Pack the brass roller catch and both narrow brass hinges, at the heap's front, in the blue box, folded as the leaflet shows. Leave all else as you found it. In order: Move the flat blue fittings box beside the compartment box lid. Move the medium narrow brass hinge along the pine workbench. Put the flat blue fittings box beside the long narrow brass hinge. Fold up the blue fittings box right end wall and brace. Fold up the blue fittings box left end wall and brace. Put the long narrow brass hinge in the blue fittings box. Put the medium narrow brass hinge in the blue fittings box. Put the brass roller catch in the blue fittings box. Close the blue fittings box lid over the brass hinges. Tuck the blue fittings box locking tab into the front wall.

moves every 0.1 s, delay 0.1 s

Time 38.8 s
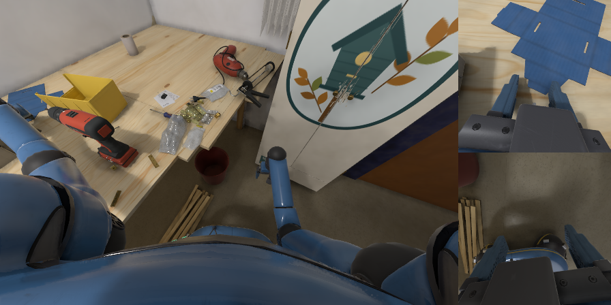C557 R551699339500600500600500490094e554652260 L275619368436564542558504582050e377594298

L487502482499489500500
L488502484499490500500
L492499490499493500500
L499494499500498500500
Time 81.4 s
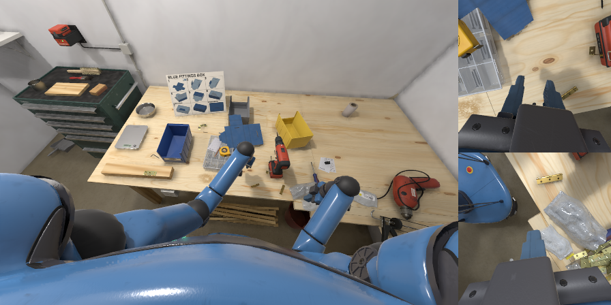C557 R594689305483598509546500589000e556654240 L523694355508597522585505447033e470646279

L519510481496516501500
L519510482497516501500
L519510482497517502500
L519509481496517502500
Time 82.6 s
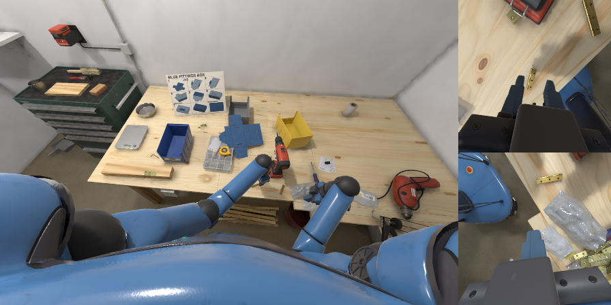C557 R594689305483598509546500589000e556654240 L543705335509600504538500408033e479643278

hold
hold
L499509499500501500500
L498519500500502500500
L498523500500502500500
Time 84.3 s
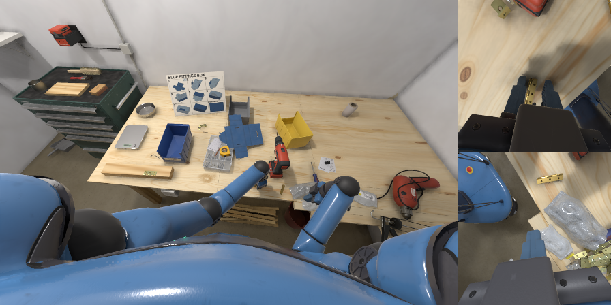C557 R594689305483598509546500589000e556654240 L542719335509600503535500407029e480642280

L500503501500500500495
L500503500
L500503500500500500495
hold
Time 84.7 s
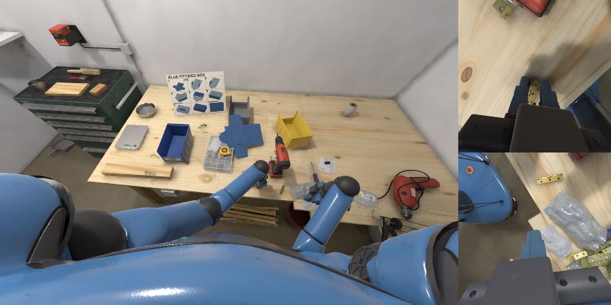C557 R594689305483598509546500589000e556654240 L542719335509600503536500407021e481642280

L500503500500500499495
hold
L500503500500500500495
hold
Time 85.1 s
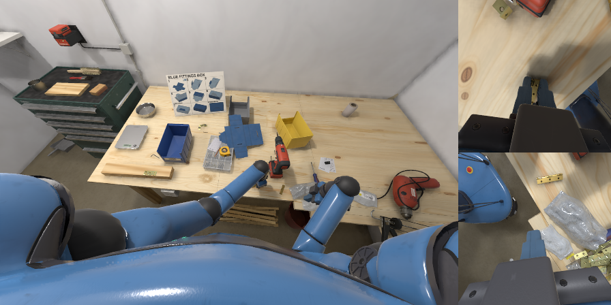C557 R594689305483598509546500589000e556654240 L542719335509600503536500407013e480642280

hold
hold
L500490499500501500496
L497478499
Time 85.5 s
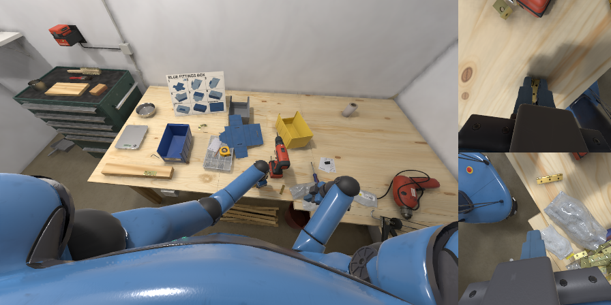C557 R594689305483598509546500589000e556654240 L542719335509600503535500406012e480642280

L484476501
L468483501500501500500
L455491501500503500500
R497499500500501500540 L448496502500503500500
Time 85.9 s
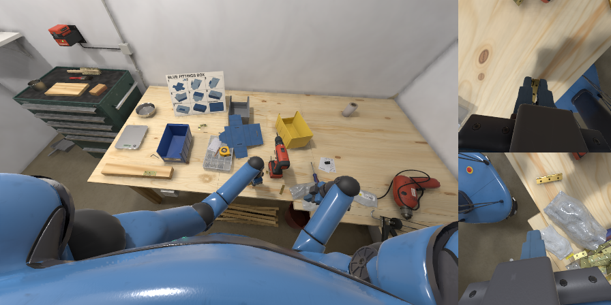C557 R594689305482598509546500589000e556654240 L533710335510599504533500406012e474646276

R485499504500504500540 L446499503500503500500
R471499509501507501540 L447500504500503501500
R460499513501510501540 L447500503499503501500
R453498515501513501540 L447499503500503500500
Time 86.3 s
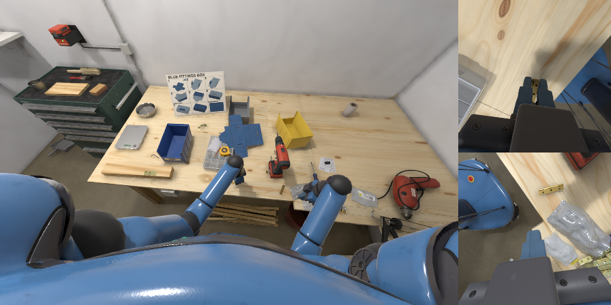C557 R585689308483598511553499585003e554654238 L509710337510599503529500404012e461651269

R450497516501514502540 L447499503500503500500
R449498517501514502540 L446499503500503501500
R451500520501514502540 L447500503500503501500
R454501524501514503540 L452503502500502501500
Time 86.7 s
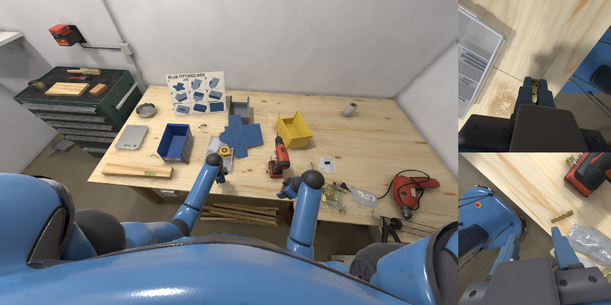C557 R563688315484597516569499572061e553654232 L486709338510599502524500403012e453653263

R457503530502513503500 L466513502500502501500
R461506535502513504500 L481524501
R467509540502513504500 L493523501
R472511544502512504500 L499516501
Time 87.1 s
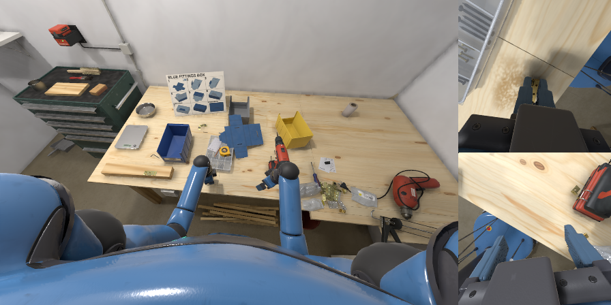C557 R545690329484596521583501556093e555654238 L473716338510600501522499402012e450654260

R476512547502511504500 L500508500
R479513549502511504500 L500503500
R481513550502511504500
R481513549502511504500
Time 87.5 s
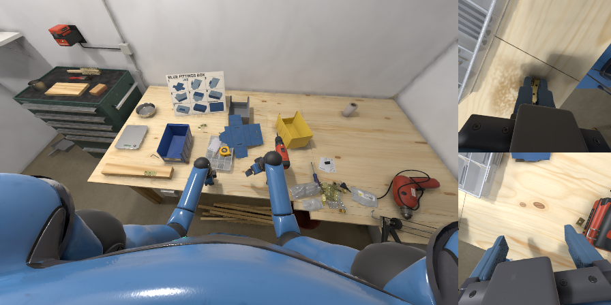C557 R534696350483595526591505541093e553653254 L473719339509600502522500402012e450654260

R481513549502511504500
R482513547502510504500
R486511540501508503500
R490509531501507502500
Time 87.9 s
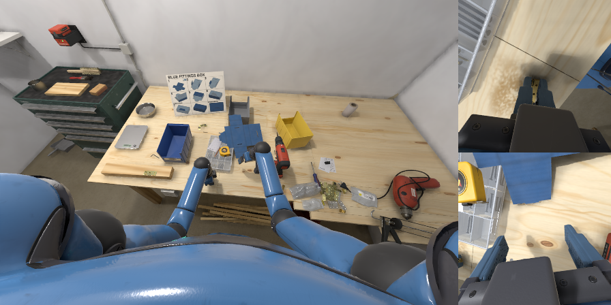C557 R526702370482594530596510527093e549648271 L473719338509600502522500402012e450654260

R495504517
R499501506501501501500
hold
hold
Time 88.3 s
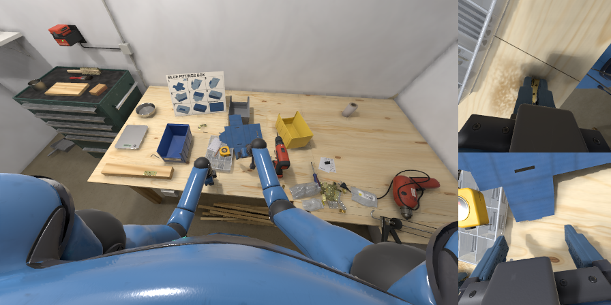C557 R524704376481593532597512522093e548645279 L473719339509600502522500402012e450654260

hold
hold
R499507505498500499500 L500501500500500500516
R497515511495499498500
R496518514494499498500
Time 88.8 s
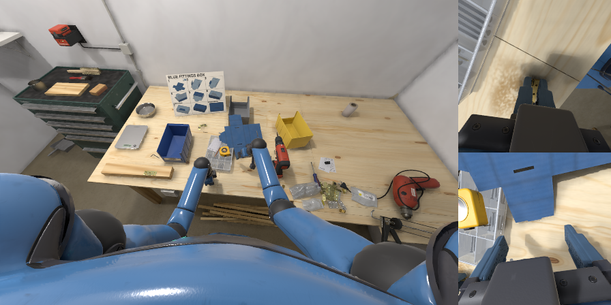C557 R524705377482593531597511522093e547644281 L473719339509600502522500402012e450654260

R496518514494499498500
R496515511495500498500
R497512509497500498500
R497510508
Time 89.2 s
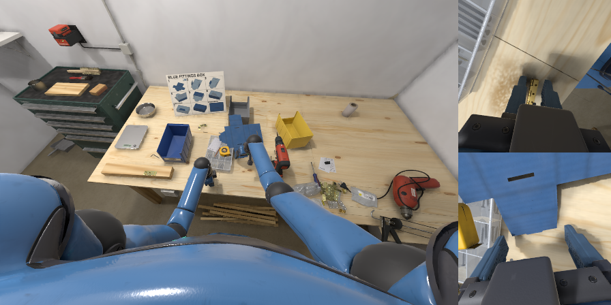C557 R522713383484596522597510523093e544635294 L473719338509600502522500402027e450654260

R497508508
R498507507
R499505506
R499503503
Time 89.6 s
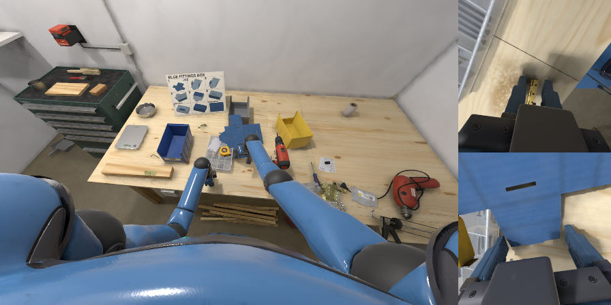C557 R521717386485597521597510523093e543627302 L473719338509600502522500402027e450654260

hold
hold
R500501501500500501481
L500501500
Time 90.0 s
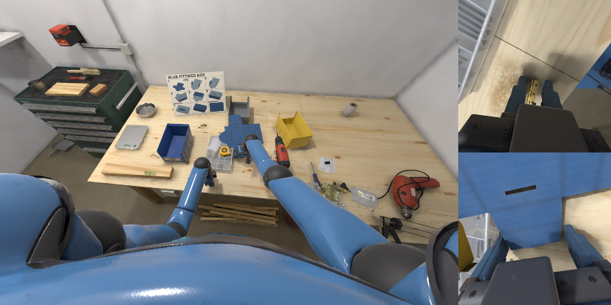C557 R521718387486597521597509522093e542625304 L473719339509600502522500402028e450654260

hold
hold
hold
R500501500
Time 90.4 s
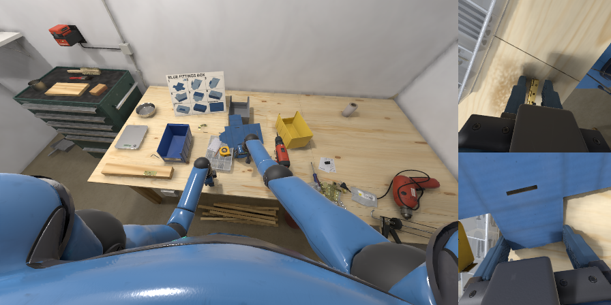C557 R521718387485597521597510522086e542625304 L473719339509600502522500402028e450654260

hold
hold
R501492500 L499490500
R502484500501500501500 L498478499500501499472
R502480500 L495473496500504496500
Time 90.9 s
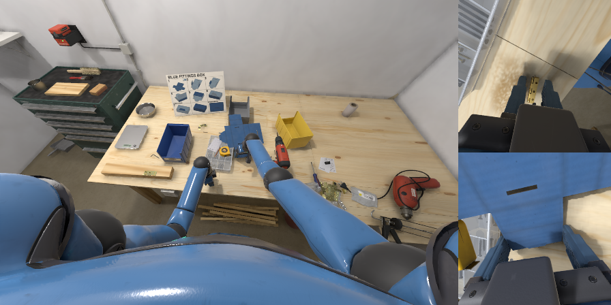C557 R521715387485596522597510522086e543627302 L473716338510600502522500402028e450654259

R502479499501500500500 L491473493500507492500
R502479499502500500500 L488475491501510490500
R502480499 L486477490501512489500
R502480500501500500500 L485476491500512489500
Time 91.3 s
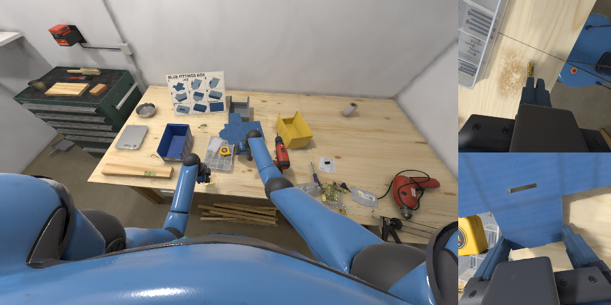C557 R522706387484596524597510523086e544633296 L468704335522598501509499400000e448654256

R502483501501500500500 L486477491500511489500
R501490501 L489480493500510491500
L491485494500508493500
L495491497500504496500
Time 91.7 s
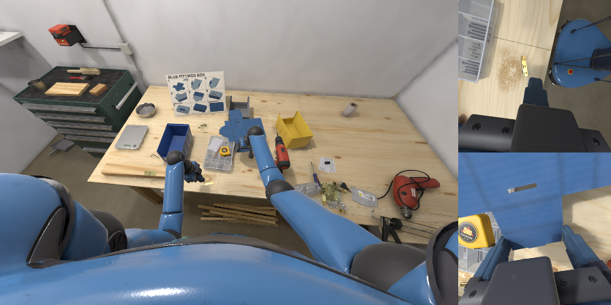C557 R522700387484596525597510523086e545635294 L463695332537593497493500400000e447654255

L498497499
hold
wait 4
L501500500
hold
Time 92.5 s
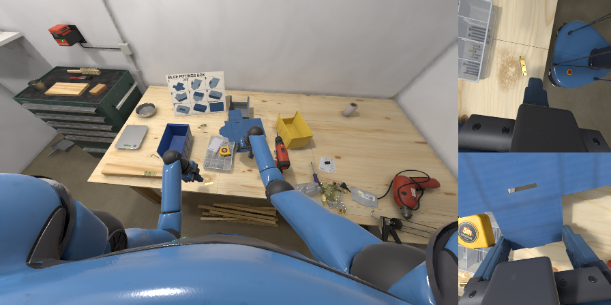C557 R522700387484596525597510523086e545635294 L462694331539592496491500400000e447654255

L500500500
hold
R501499498500499500500
R504498488500495499500
R507498476499492498500
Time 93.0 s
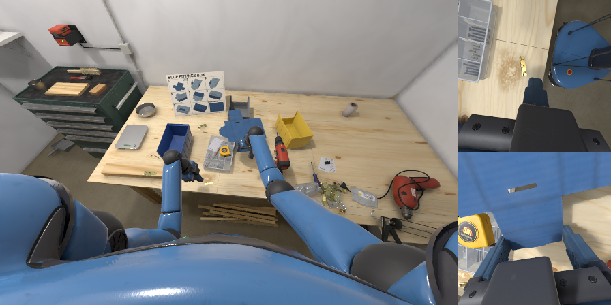C557 R522700387484596525597510523086e545635294 L462694331539592496491500400000e447654255

R510498469499489497500
R511497466499487497500
R511497464498487497500
R511497465498487496500
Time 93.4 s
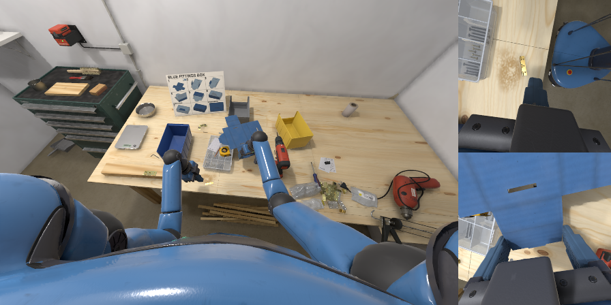C557 R527699374484596521592506539086e548643282 L462694331539592496491500400000e447654255

R511497465498487496500
R511498464498487497500
R511498464498487497500
R511497465498486496500
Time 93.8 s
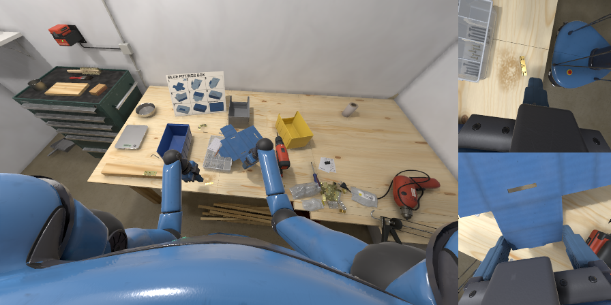C557 R532698358486598516583503556086e550649270 L462694331539592496491500400000e447654255

R512498468499486497500
R513501473499487497500
R513503477499486497500
R513504481499486498500
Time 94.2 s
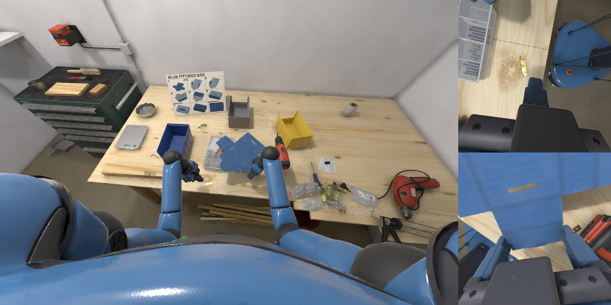C557 R537697344488599512569500572086e552652259 L462694331539592496491500400000e446654256

R513504484499486498500
R514505486499486498500
R515505488499486498500
R514506489499486498500
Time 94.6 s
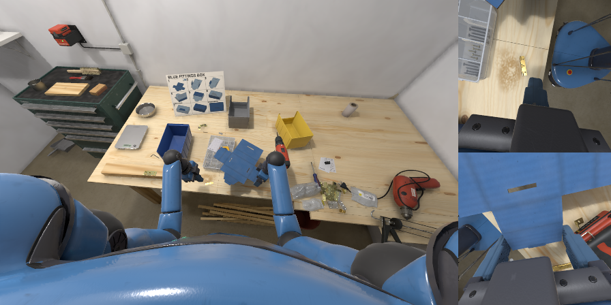C557 R543699337489599508552499586086e554653253 L462694331539592496491500400000e447654255

R514506490500486498500
R514506491500487498500
R515507491500487498500
R514510491499486498500
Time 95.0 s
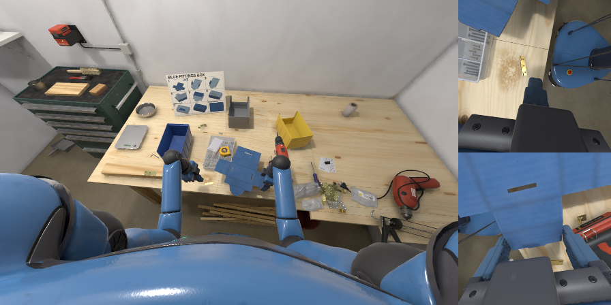C557 R549702332490599505532498595086e555654250 L462694331539592496491500400000e446654255

R512515493499488497500
R510519496499491496500
R507521499499494495500
R504521501500497494500
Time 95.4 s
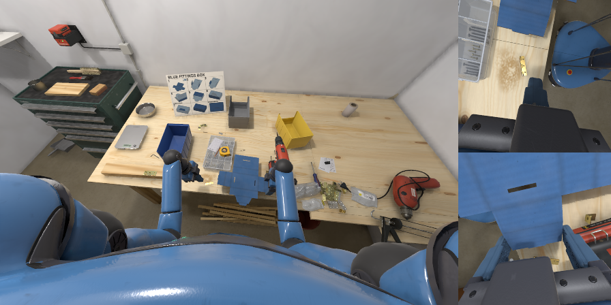C557 R555709329494600502514499599086e555654248 L462694331539592496491500400000e446654255

R503518501500499494500
R502515501500499494500
R501512501500499494500
R500508500500499494514
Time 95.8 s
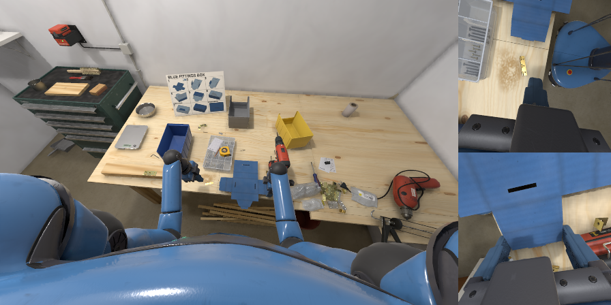C557 R557717330503600501511499599086e554654249 L462694331539592496491500400000e447654255

R500504499500500496500
hold
hold
hold
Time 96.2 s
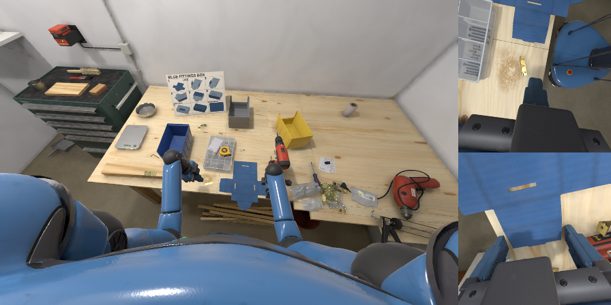C557 R557719330509600501510498599093e554654249 L462694331539592496491500400000e447654255

hold
R500495499500500501500 L514502499500500499500
R500490499500500502500 L529504499500500498500
R499492501501500507500 L540506498500500497500
R498497501501500512500 L547507498500499496500
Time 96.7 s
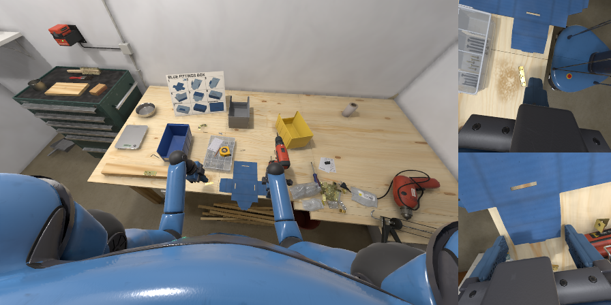C557 R556717330506600501510498599094e554654249 L470695331540591496491500400000e447654255

R498499500501499514500 L551507498499499496500
R497500500501499515500 L551508498499500496500
R497500500501499516500 L551508498500500496500
R497499501501499516500 L551508498500499496500
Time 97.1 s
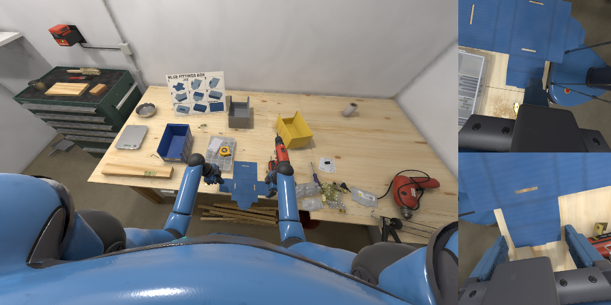C557 R555717330484599502509499600094e555654249 L493699330545589495491499400000e448654255

R497499501501499515500 L551507498500499495500
R497500500501500515500 L549507498500499495500
R498501499501500512500 L541512499
R499503500501499508500 L531517500500500497500
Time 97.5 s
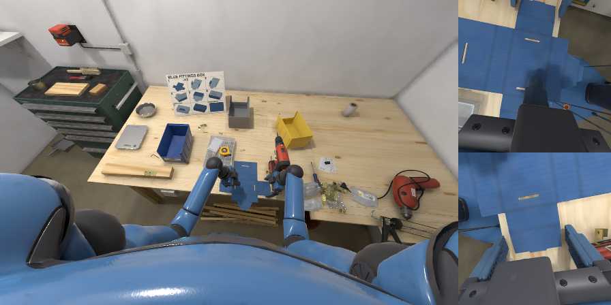C557 R554716330462592503509500600094e557654250 L514703329550586496492500400000e451654259

R499506500500500504500 L517522500
R499508500 L506525500
R499505500500500500500 L501521501
L500516501
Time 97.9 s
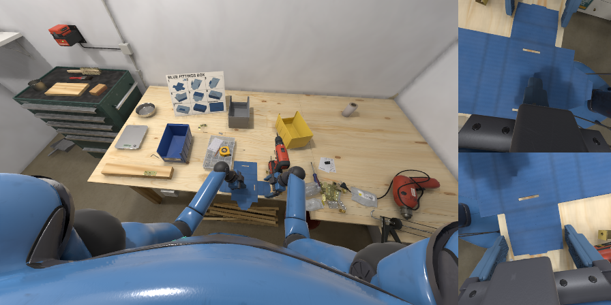C557 R554718330457590504508500600094e558653252 L521713329552585495492500400000e454653262

L499513501
L500510501
L500506501
hold
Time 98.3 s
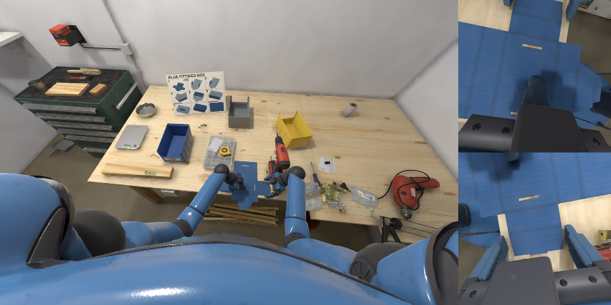C557 R554718330457590503508500600094e558653252 L521717330552585496492500400000e454653263

R499504499500500500494
hold
hold
hold
R500504500500500500494
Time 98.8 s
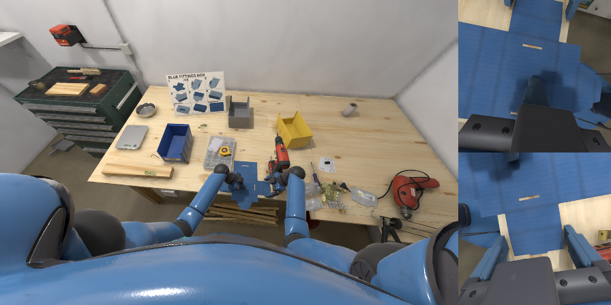C557 R554718330457590504508500600089e558653252 L521717330552585496492500400000e454653263

hold
R500504500500500500494
hold
R499504500500500500494
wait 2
R498498500 L500503500
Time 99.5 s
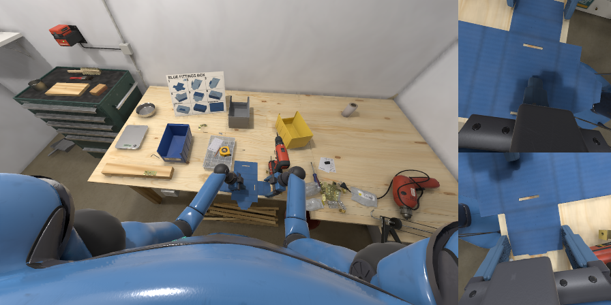C557 R554718330456590504508500600085e558653252 L521717330552585496492500400000e454653263

R497491500
R495483501
R492480501
R487480501
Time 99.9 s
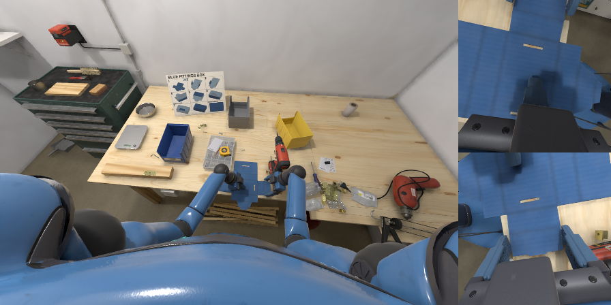C557 R553714330457590504508500600085e558653251 L521717329552585496492500400000e454653262

R482481501
R478484501
R475489502
R473494502
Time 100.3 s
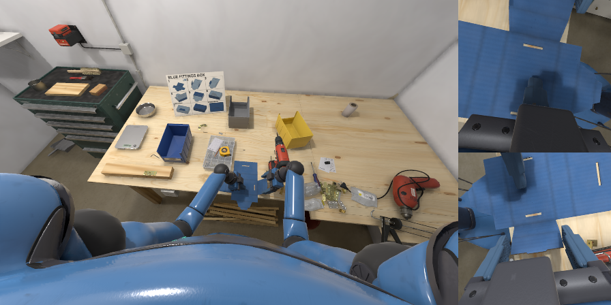C557 R546706331457590504509500600085e557654250 L521717330552585496492500400000e454653263

R473499502
R475505501
R478509501
R485514500
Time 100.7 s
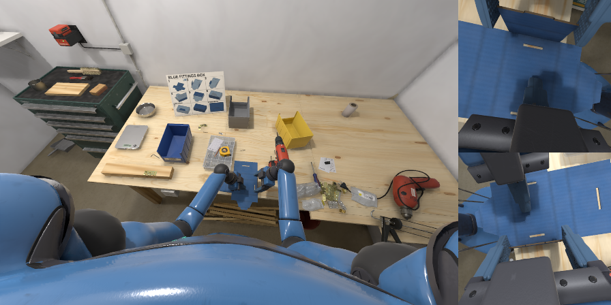C557 R535704332456590504508499600085e555654250 L521717330552585496492500400000e454653263

R494518499499500499500
R505519498499500495500
R514518498498500491504
R516516497498500486500
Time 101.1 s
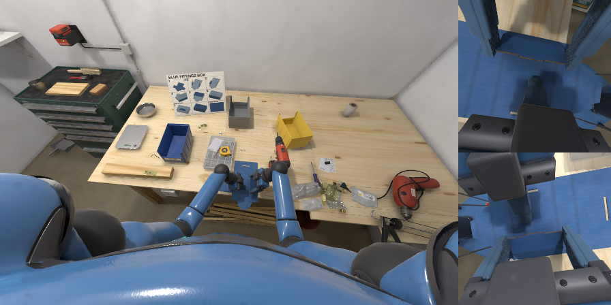C557 R532710332458591504508499600087e555654250 L522717330553585496492500400000e455653263

R514512498498500483500
R510511499498500482500
R506511499499499483500
R503512500499499485504
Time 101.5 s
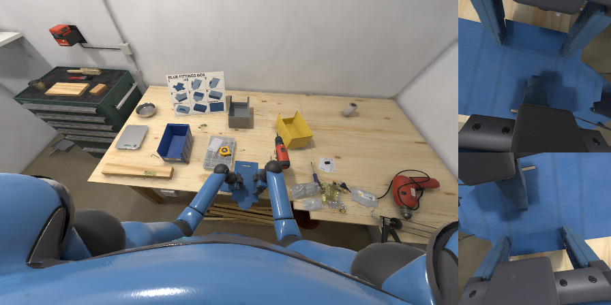C557 R536714332480598502508500600087e554654251 L521717330552585496492500400000e454653263

R501512500498500488500
R499511500498500491500
R498509500499500493500
R497508500500500495500
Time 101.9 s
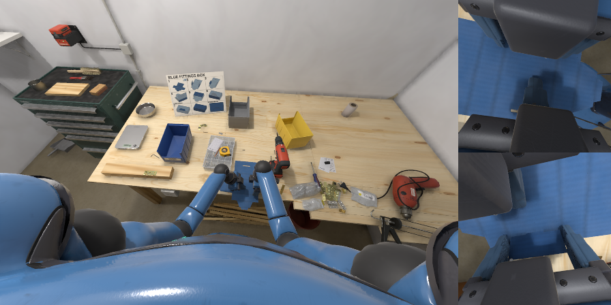C557 R537717332499600500508500600088e552653253 L521717330552585496492500400000e454653263

R497507500500500495500
R497506500499500495500
R497505500499500496500
R498504500499500498500
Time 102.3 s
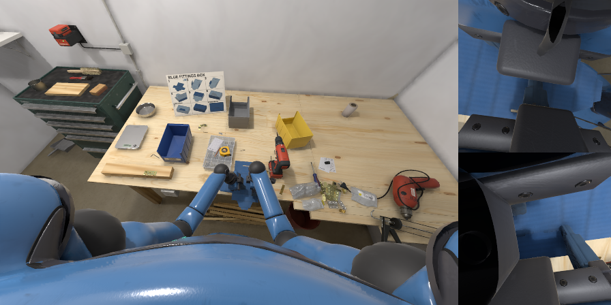C557 R536718332508600500508499600087e551653255 L521717330552585496492500400000e454653263

hold
hold
R501503500499500500514
hold
hold
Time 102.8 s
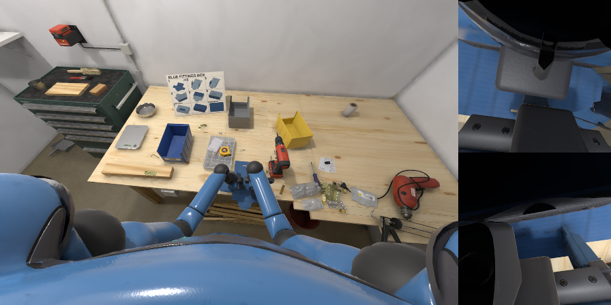C557 R535718332510599500508500600086e550653255 L521717330552585496492500400000e454653263

hold
hold
hold
R501494500500500501500
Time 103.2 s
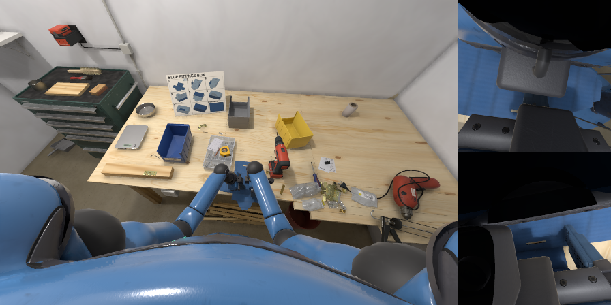C557 R535719332510600499508500600094e550653255 L521717330552585496492500400000e454653262

R502483499500501503500
R503475500501501505500
R504471500501501505500
R504474500500504504460
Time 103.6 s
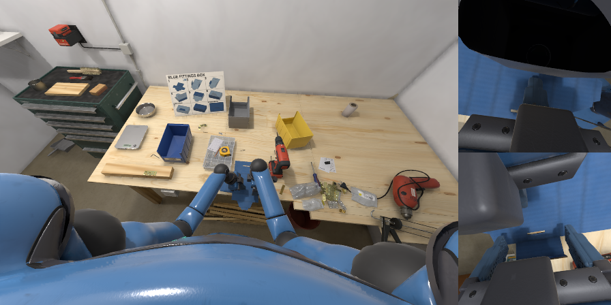C557 R536711331504600500509499600094e551653254 L521717330552585496492500400000e454653262

R504483500500510503460
R505490500500515502460
R505494499500517501500
R505496500500518501460
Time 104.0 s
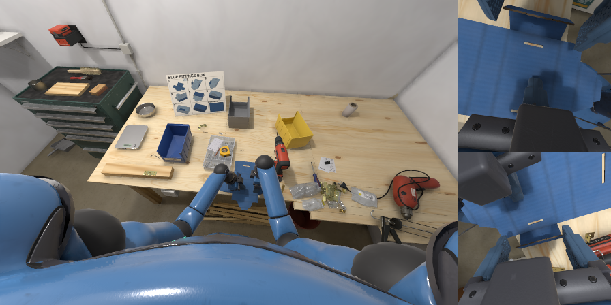C557 R538703331500600500526500597079e552653253 L521717330552585496492500400000e454653262

R505498500500518500464
R505499500500517500500
R505499500499517500500
R505498500499517500500
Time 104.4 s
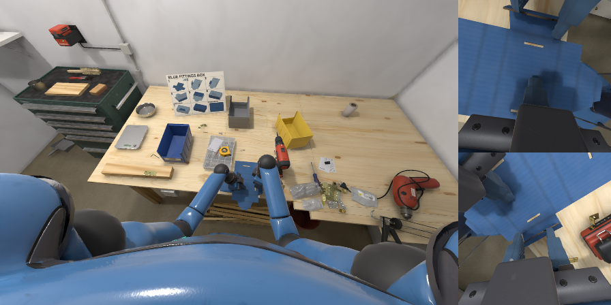C557 R540702331500600500551500586035e552653252 L521717330552585496492500400000e454653262

R504498500500517500500
R504499500500518500500
R505499500500518500500
R505498500500517500500
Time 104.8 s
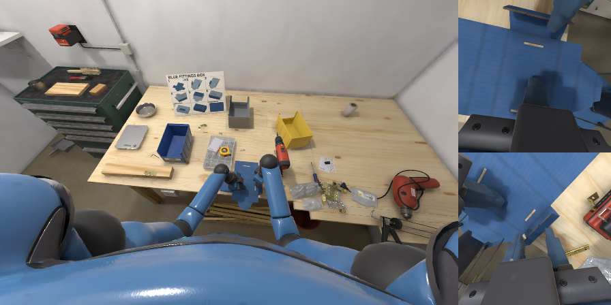C557 R542701330500600500573500569036e553653252 L521717330552585496492500400000e454653262

R504498500500517500500
R504499500500517500500
R505499500500517500500
R505498500500518500500
